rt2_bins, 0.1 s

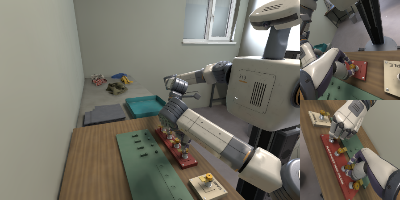R 430 -133 62, 1 0 -100, 80 60 0, 7, tips 14 31 124, 16 60 126, 6 45 63, -10 42 56, -22 42 51. L 431 7 62, 0 0 -100, 80 60 0, 6, tips 15 -32 124, 15 -63 125, 6 -44 67, -10 -42 59, -22 -40 54. Base. Camera 740 439 457, -32 -88 -35, -94 34 0

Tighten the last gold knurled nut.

0 128 127 128 128 128 128 255 129 128 128 128 128 128 128 128 128 128 129 127 128 128 128 128 128 128 128 128 128 255 128 128 128 128 128 128 128 128 128 128 128 129 128 128 129 128 128 128
